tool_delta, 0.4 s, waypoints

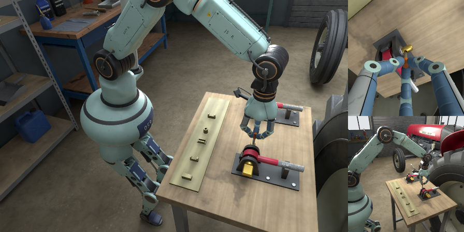R 217 548 528, 0 100 1, 99 0 14, 6, tips 0 -12 146, 9 5 146, -10 5 146. Base. Camera 671, -6 65 76, 100 9 0

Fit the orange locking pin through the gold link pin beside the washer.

R500500520499499500494t500508496i490493494m509494495 B500500500
